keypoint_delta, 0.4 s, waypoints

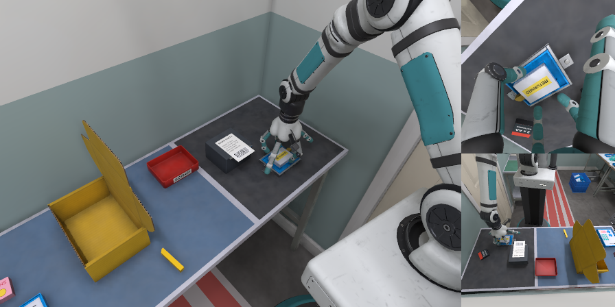R 199 737 737, 0 100 0, -68 0 74, 76, tips 0 -46 147, 113 -37 129, 27 37 146, -27 37 146, -113 -37 129. Base. Camera 1582, 2 71 70, 100 -3 0

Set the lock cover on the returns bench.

R501514500502500497496499504t500500500i500500500m500500500r500500500l500500500 B500500500
